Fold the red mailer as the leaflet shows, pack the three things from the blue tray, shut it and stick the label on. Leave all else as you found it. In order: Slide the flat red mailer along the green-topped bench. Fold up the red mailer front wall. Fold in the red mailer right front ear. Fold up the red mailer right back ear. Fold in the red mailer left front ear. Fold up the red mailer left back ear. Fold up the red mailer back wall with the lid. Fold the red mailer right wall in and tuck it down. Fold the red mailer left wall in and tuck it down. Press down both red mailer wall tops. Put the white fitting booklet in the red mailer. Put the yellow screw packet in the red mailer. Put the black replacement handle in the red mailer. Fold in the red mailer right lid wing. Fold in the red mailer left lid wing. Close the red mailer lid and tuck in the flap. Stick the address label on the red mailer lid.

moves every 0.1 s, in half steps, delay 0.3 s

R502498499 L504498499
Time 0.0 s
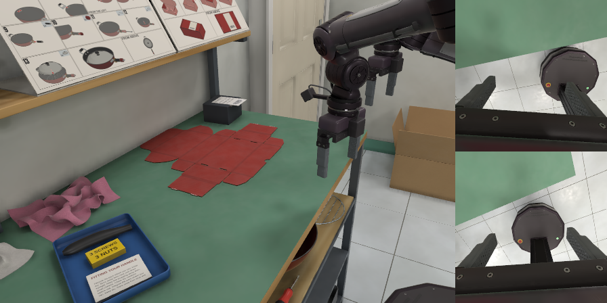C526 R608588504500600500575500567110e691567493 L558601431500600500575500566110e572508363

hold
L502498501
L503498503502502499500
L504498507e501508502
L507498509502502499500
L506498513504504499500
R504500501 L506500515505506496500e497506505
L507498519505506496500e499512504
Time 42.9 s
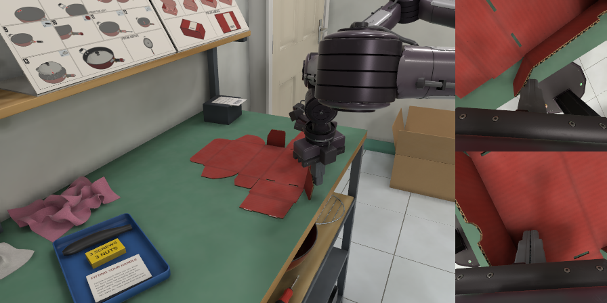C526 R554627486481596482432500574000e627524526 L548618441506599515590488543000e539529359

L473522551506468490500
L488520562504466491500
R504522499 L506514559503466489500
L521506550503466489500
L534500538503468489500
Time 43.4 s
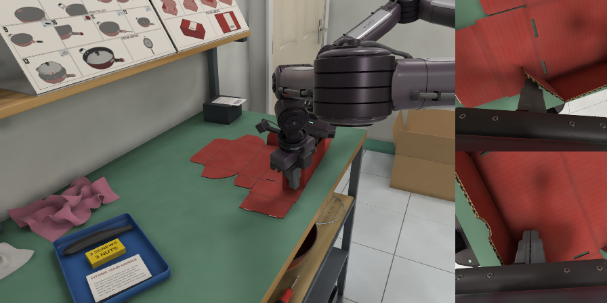C526 R554627486481596482432501574000e627524526 L536623447510597521572478566000e538534363

L541498528504472491500
L537498514502482493500
L531500506503494497500
L517500501
L505500496
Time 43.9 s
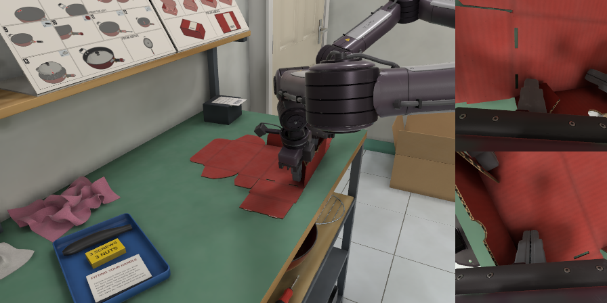C526 R554627486481596482432501574000e627524526 L543625460512596527545470584000e538540370

L481498493498500499500
L459494489494500502500
L454488476493500504500
L454486461493500504500
L434490458
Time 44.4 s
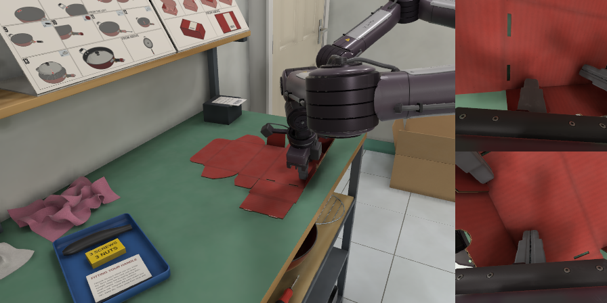C526 R554627486481596482432501574000e627524526 L543624459512595527543470585000e538539369

L411494463496500501500
L399504475490502503500e500476529
L399514489481502507500e499474569
L399520502472500512500e506488609
L408524505468500513500e516496629
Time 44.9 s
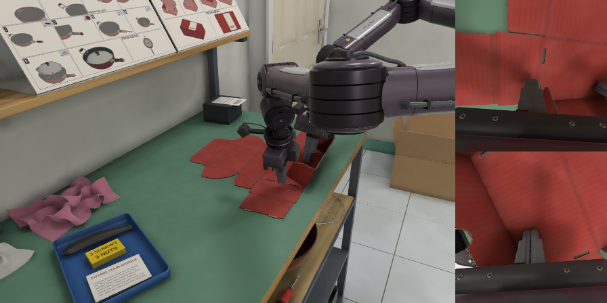C526 R554627486481596482432501574000e627524526 L527622451510597523544475586000e538537366

L445514505480500510500e516500587
L482502503e507502531
Le502500508
hold
hold
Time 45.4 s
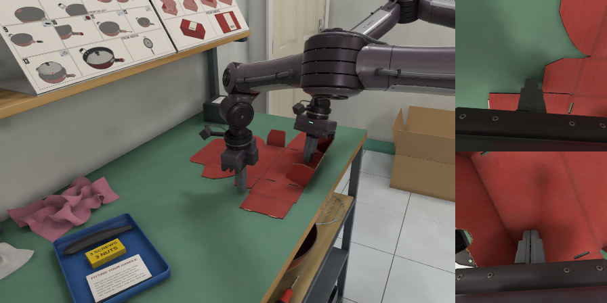C526 R554627486481596481432501574000e627524526 L503626450503600503546496589000e540533389

hold
hold
L501502502
L501502504
hold
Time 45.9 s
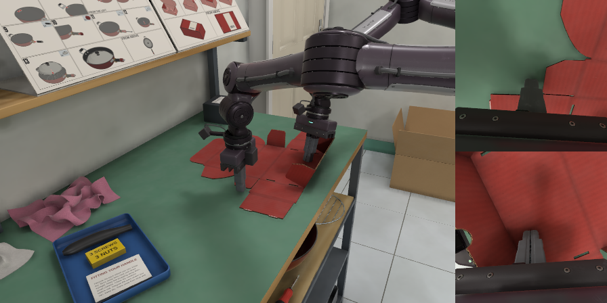C526 R554627486481596482432501574000e627524526 L503626450502600502546497589000e540533389

hold
hold
L499512502500502500500
L498520507
L500516508500502500500
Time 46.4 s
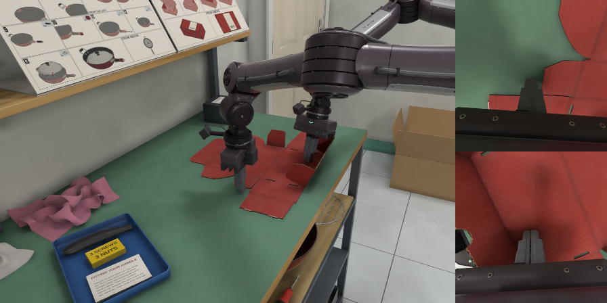C526 R554627486481596482432501574000e627524526 L503627450502600502546497589000e540533390

L503512512
L507512519
L511512526
L511512526
L509510518505502496500
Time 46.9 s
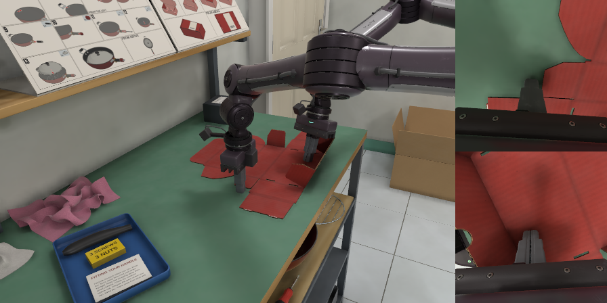C526 R554627486481596482432500574000e627524526 L503628451501600501546498589000e541534392

L509504516516502491500
L508496512525502487500
L508486514532502482500
L511474518534502482500
L515466523534502482500
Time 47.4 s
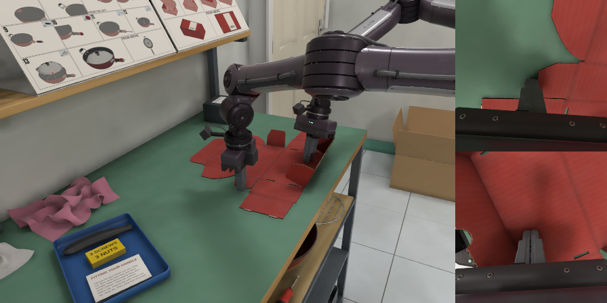C526 R554627486481596482432501574000e627524526 L504628453504600506546493589000e541535392

L521464531531502483500
L526468540
L531476550503502497500
L535490557495502504500e509488545
L533506557487502506500
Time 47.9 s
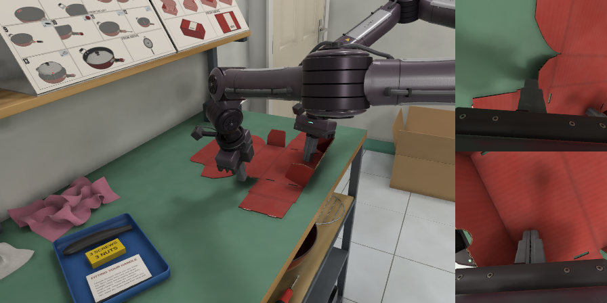C526 R553627486481597482433500574000e627524526 L505620456517593533543463582000e538536377

L527506551490500507500
L525518545491500507500
L521530536493500504500
L517538531
L512540520
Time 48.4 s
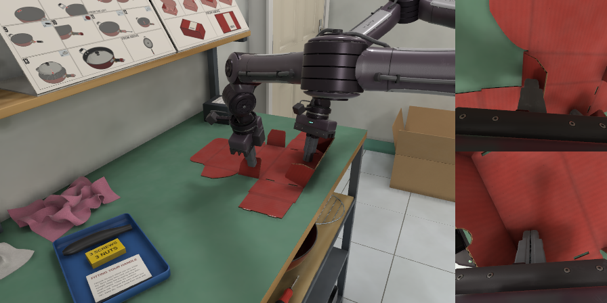C526 R553627486481596482433501574000e627524526 L513620471514596525545472585000e540534391

L507538510504500499500
L504524505
L502520501
L499500498498500499500
L497476490496500499500
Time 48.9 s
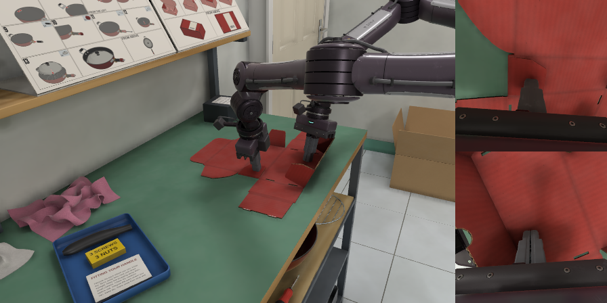C526 R553627486480596482433500574000e627524526 L515626476513596525545472585000e542539397

L489454476494500502500
L481446462493500504500
L478450458493500504500e498458486
L481458462493500504500e498464486
L487474477495500504500
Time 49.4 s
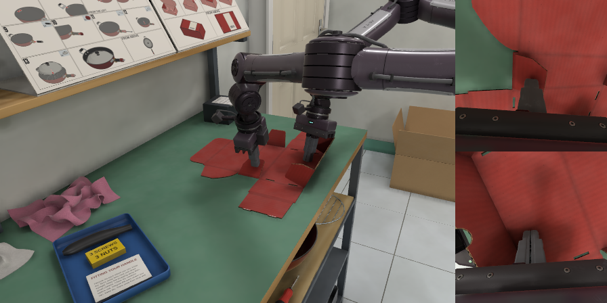C526 R553627486481596482433501574000e627524526 L513618471512597520545477586000e541534394

hold
hold
hold
hold
L499500498
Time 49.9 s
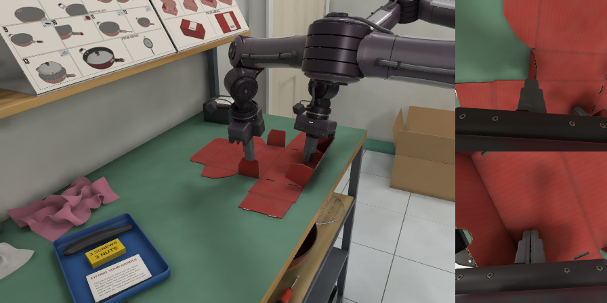C526 R553627486481596482433501574000e627524526 L510612466509598517546481587000e541528391

L499500496
hold
hold
hold
L494496508491500507528
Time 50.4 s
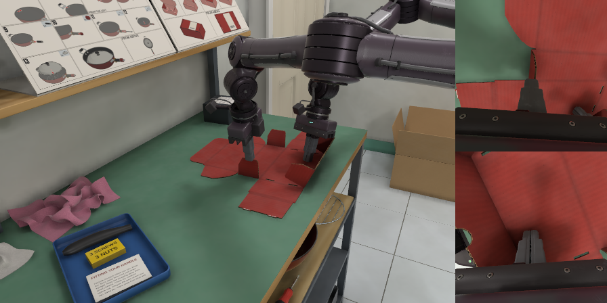C526 R553627486481596482433501574000e627524526 L510612466509598517546481587000e541528391

L488492516483500515500
L488488522480500518500
L489490520482500518500
L493510512489500512500e526494547
L496532501
L497540497
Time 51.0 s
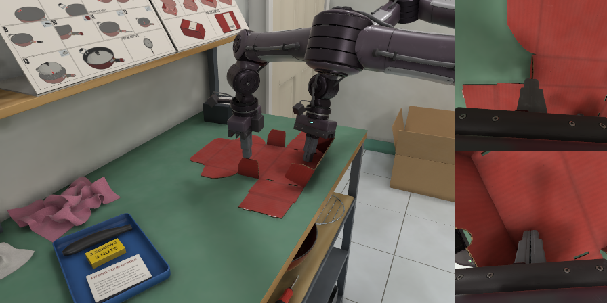C526 R553627486481596482433501574000e627524526 L508610469499600506547495588013e546526405

L498538499
L498524501
L500508500
hold
L501500498500500500496
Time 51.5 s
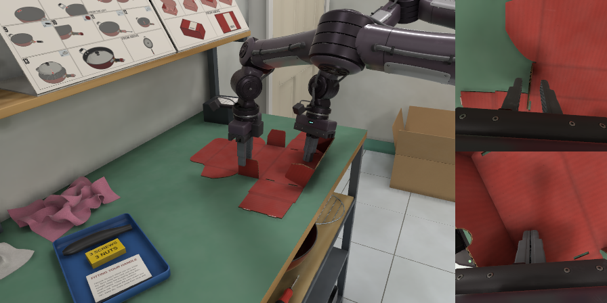C526 R553627486481596482433501574000e627524526 L507618470496600502547500588028e548529408

hold
L501500498500500500496
hold
hold
L500502500500500500496
hold
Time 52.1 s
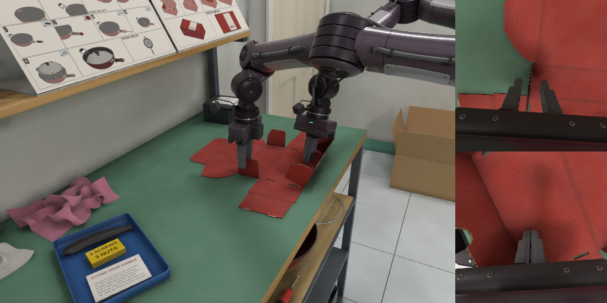C526 R553627486481596482432501574000e627524526 L507619470496600502547500588024e548529408

L501500498500500500496
hold
L499500498500500500496
hold
L502502499500500500496
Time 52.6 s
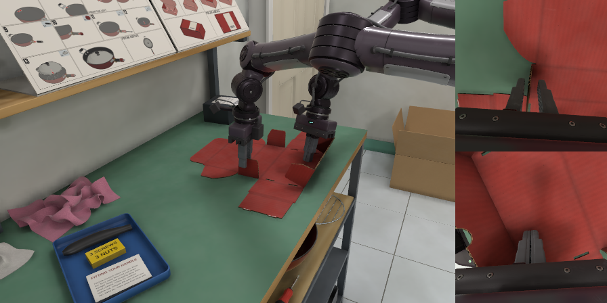C526 R553627486481596482432501574000e627524526 L507619470496600502547500588020e548529408

hold
L499500498502500499497
hold
L499500498500500500497
hold
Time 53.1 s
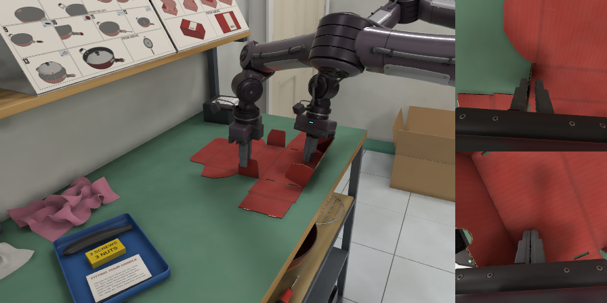C526 R553627486481596482432501574000e627524526 L507619470496600502547500588008e548529408

hold
L499500498500500500497
hold
hold
L499500498500500500505
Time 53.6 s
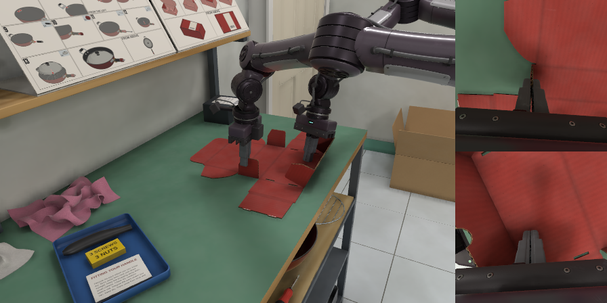C526 R553627486481596482432501574000e627524526 L507619470496600503547500588002e547529407

hold
L503498497
L509492493501500504500
L518486489504500505500
L525480485504500507500
L531480485504500507500
L535486486506502507505
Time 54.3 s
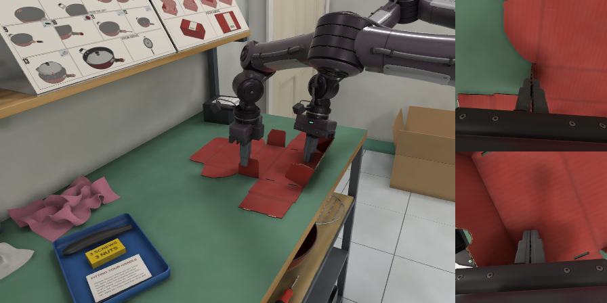C526 R553627486481596481432501574000e627524526 L507618470493600503547500588002e546529405

L540494487505504505500
L544498487505504505500
L549502490505504505505
L552510487505506505500e493496469
L552520487507506504500
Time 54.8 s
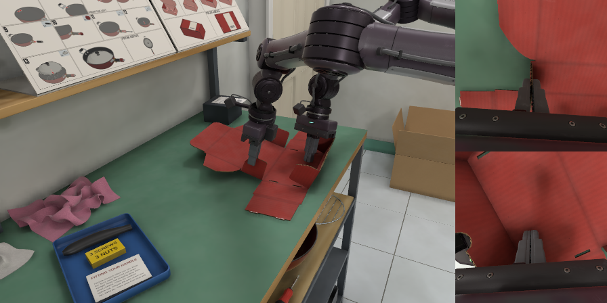C526 R554627485482597481432502573000e627524526 L513615465480598508545501589003e541524390

L550526486505506503500
L545532489504506501500
L539534491504506501500
L532532495502506499500
hold
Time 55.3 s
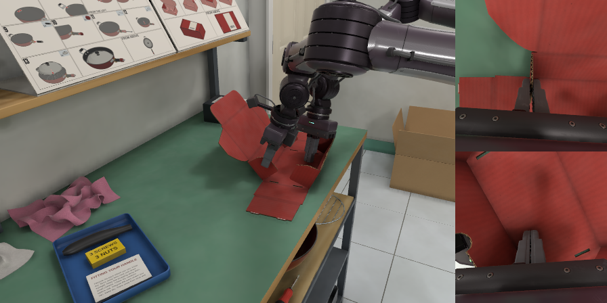C526 R554627485482597481432501573000e627524526 L521615461470594514545501589004e540523383

hold
L508516506
hold
L511520501
L517526493
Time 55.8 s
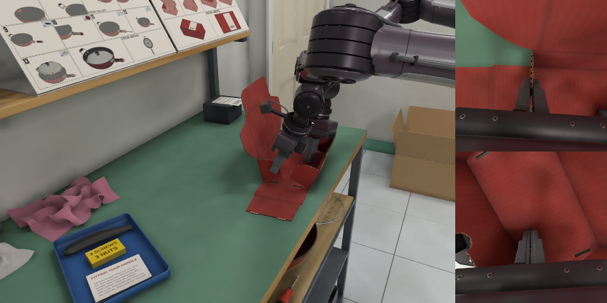C526 R554627485481596481432501574000e627524526 L526618459467593517546500589003e539525381

L516528491
L513522496
hold
hold
hold
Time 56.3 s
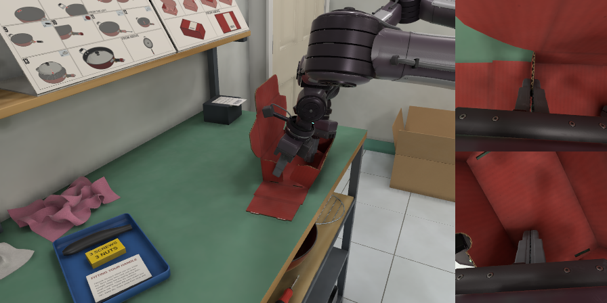C526 R554627485481596481432501574000e627524526 L527620457467593517546500589003e539526379

R504500507502518499500 L504512501497502497490
R507476510501534498500
R509454508499540496500e514476504
R512444505501538496500e513472502
R512444505501538496500e514480504
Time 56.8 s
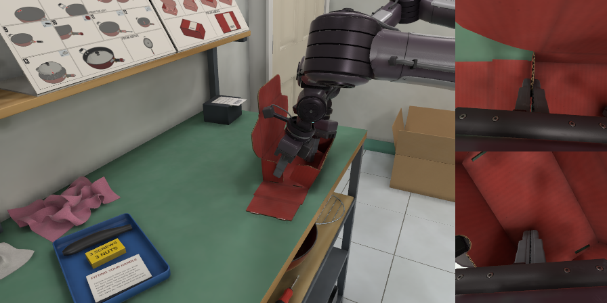C526 R554625486480597484442502581000e628524527 L527620458468593517547500589003e539526380

R512450507501538496500e511478501
R512458511501538496500
R515468515499538498500
R515480517498538499500
R515486517498538501500
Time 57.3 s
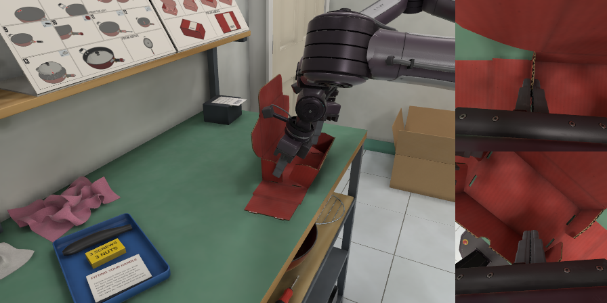C526 R557611488480598492475503597000e633517528 L527621458468593517547500588002e539526379

R516492518498538501500
R516498520498538501500
R516500520498536501500
R517500522498538501500e510502506
R519500522498538501500e509498504
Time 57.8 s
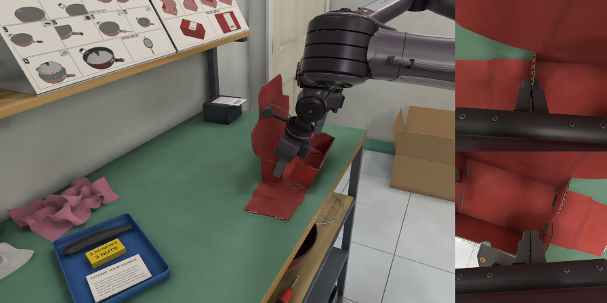C526 R561608494478597498512505599000e638518531 L527621458468593517547500589002e539526379

R514502521500534500500
R499516519500522500500
R479530514
R469532509
R473528501
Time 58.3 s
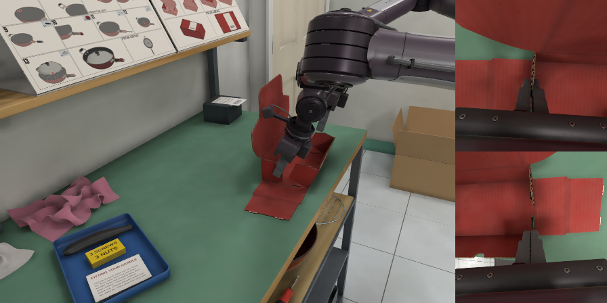C526 R564609499478597504541506591000e640519532 L527621458467593517546500589002e539526379

R488508495
R497478503
R509470533497498497500
R523480566495498491500
R528498584496500487500e524494510
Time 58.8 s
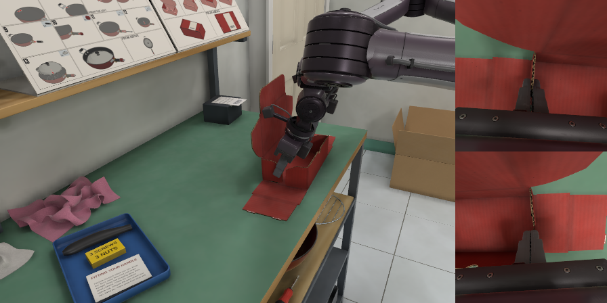C526 R558612501478597504542506591000e635521530 L528621458468593517547500588002e539525379

R528510584496500487500e514498506
R529522579498500486500e505508505
R530532577499500488500e501512504
R527540573499498488500
R524546570499498488500
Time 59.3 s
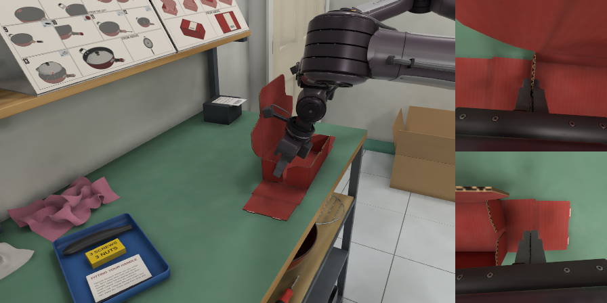C526 R564610520487599500542505591000e642519533 L528621458468593517547500588002e539526379

R522556562499500490500
R519558553500500492500
R513538530499500496500
R505512509
R502498499
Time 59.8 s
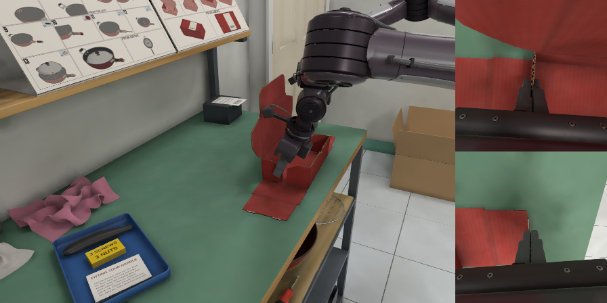C526 R570624539498600498541502591000e641524534 L528621458468593517547500588002e539525379

hold
R503500495502502499500
R515510487502506499500
R525518478504512499500
R517514481
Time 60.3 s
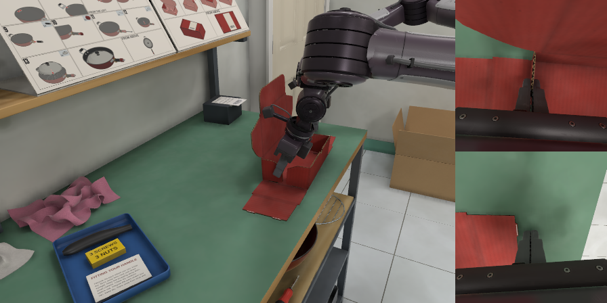C526 R571627542499600498542502591000e640527534 L528621458468593517547500588002e539525379

R509510481
R498510480
R496508472497500497500
R496508472
R496506480 L503510497499502496500
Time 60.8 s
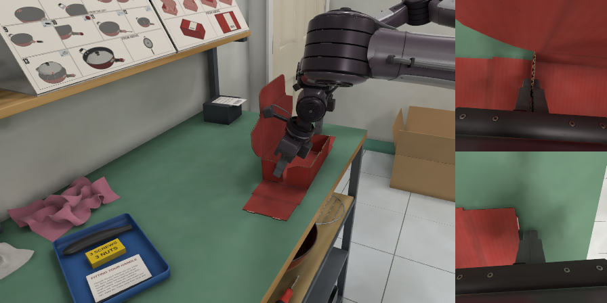C526 R574628539499600501547499588000e642527535 L528621458467593517546500589002e539525380

R498498486492500502500e498498499
R499488488489500505500
R494470485488498508500
R488456480486498508500
R482452472486500508500
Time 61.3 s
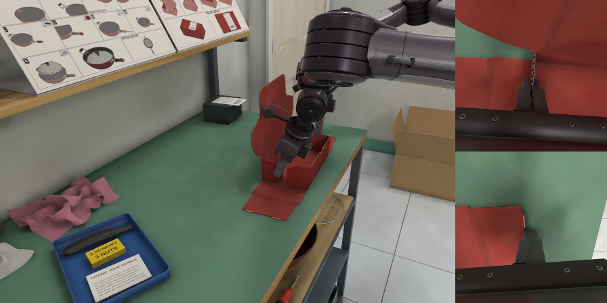C526 R574628536500600498547502588000e641527535 L528621458467593517546500589002e539526380

R481458470488500508500
R494478493
R510504520498498501500
R515542531503500497500
R514564527506500498500e482522497
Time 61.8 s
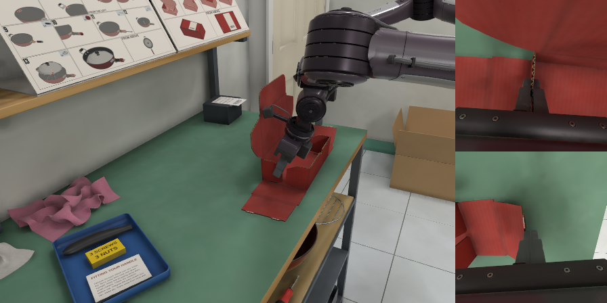C526 R572618533494599488547513587000e646524536 L527621458467593517546500589002e539526379

R510548514504500499500e484516496
hold
hold
R502500499
hold
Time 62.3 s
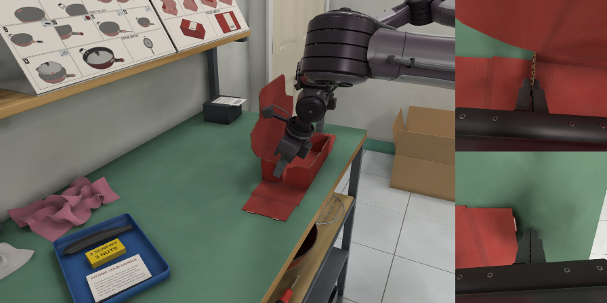C526 R574628539496600491547510588000e645528536 L527621458467593517546500589002e539525379

R498502494498500501500
R493504481495500504500
R489500474486500508500
R489494474473498516500
R491482482468500519500
R491470482467500522500
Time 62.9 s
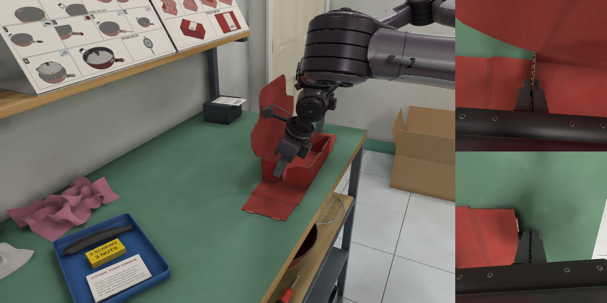C526 R574628536493599486547515587001e647529537 L528621458468593517546500589002e539526380

R488462479465500524500
R487454475465502524500
R482444466471502521500
R477434457478502519500
R471430448487504514500e519492501
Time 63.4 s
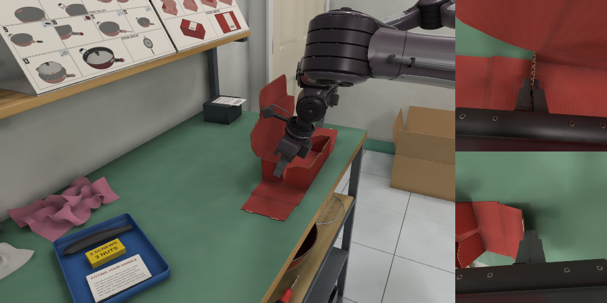C526 R572622533476589461542546578000e656532540 L528621458467593517546500589002e539526379

R469434440496504507500e507486502
R464444431499502504500e489486497
R463458427
R464482433
R469514442
